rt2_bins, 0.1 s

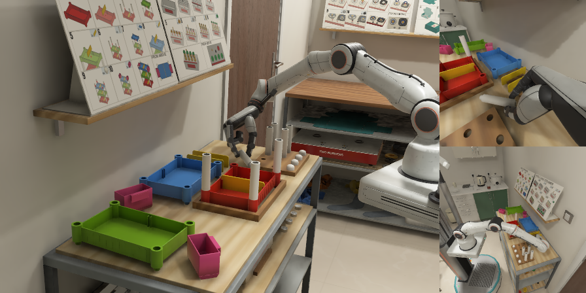R 694 135 57, -48 31 -82, 51 86 2, 9, tips 23 44 176, 22 86 178, 9 63 93, -14 60 83, -31 58 75. Base. Camera -497 1471 667, 66 -68 -31, -71 -71 3

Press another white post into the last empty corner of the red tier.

0 128 128 131 128 128 128 255 128 128 128 128 128 128 128 128 128 128 128 128 128 128 128 128 128 128
